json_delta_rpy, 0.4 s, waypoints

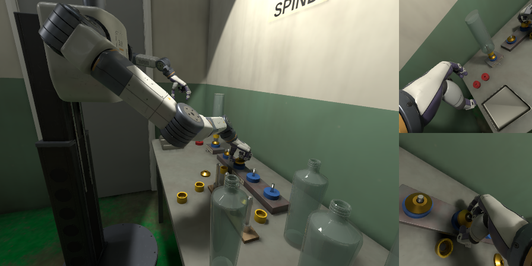R 629 5 776, 2 1 -100, 100 0 2, 26, tips 16 19 107, 16 75 107, 6 45 63, -10 42 56, -22 42 51. L 360 420 1032, 0 0 -100, -100 0 0, 70, tips 15 -4 124, 23 -89 125, 7 -90 125, -10 -40 66, -21 -39 59. Base. Camera 304 -748 1166, 15 94 -30, 99 -15 4

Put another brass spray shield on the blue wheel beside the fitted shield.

{"right": {"position": {"x": -0.1, "y": -0.2, "z": -11.0}, "rotation": {"roll": 0.0, "pitch": -0.1, "yaw": 0.0}, "grip": 0.12, "thumb": {"thumb_x": 1.1, "thumb_y": 14.8, "thumb_z": -4.7}, "index": {"index_x": 1.9, "index_y": -13.4, "index_z": -4.8}, "middle": {"middle_x": 0.0, "middle_y": -0.7, "middle_z": -0.4}, "ring": {"ring_x": -0.2, "ring_y": 0.2, "ring_z": -0.1}, "little": {"little_x": 0.4, "little_y": 0.0, "little_z": -0.2}}, "left": {"position": {"x": -0.2, "y": 0.0, "z": 0.1}, "thumb": {"thumb_x": 0.0, "thumb_y": 0.2, "thumb_z": 0.8}, "index": {"index_x": -0.1, "index_y": 0.2, "index_z": 0.0}, "middle": {"middle_x": 0.0, "middle_y": -0.5, "middle_z": 0.4}, "ring": {"ring_x": 0.0, "ring_y": 0.1, "ring_z": 0.0}, "little": {"little_x": 0.2, "little_y": 0.0, "little_z": -0.2}}, "base": {"forward": 0.1, "left": 0.0, "turn_left": 0.0}}
